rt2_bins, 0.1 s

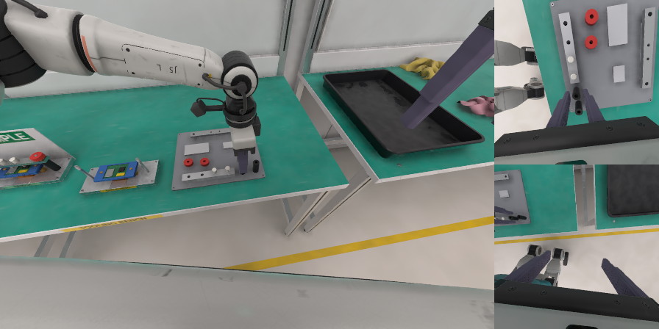R 360 -300 285, 0 0 -100, 0 -100 0, 128. L 435 37 45, 0 0 -100, 97 22 0, 32. Base. Camera 143 5 444, 59 4 -81, 6 -100 0

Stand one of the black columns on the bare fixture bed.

0 128 128 128 128 128 128 0 128 128 127 128 128 128 255 128 128 128
